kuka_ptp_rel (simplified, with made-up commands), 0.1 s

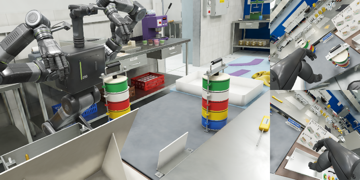R joints 142 77 -86 118 -91 106 -126, 385 -372 336, 0 0 -100, 96 -30 0, 47, tips 15 16 125, 23 77 125, 6 78 125, -10 40 66, -22 39 59. L joints 152 23 -87 104 108 -90 75, 364 6 403, 0 -1 -100, -99 16 0, 60, tips 15 -9 124, 24 -84 126, 6 -84 126, -10 -40 66, -21 -39 59. Torso joints 193. Base. Camera 1108 -821 542, -59 73 -34, 79 61 -9

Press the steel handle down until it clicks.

R: GRIP(47.0)
L: GRIP(60.2)
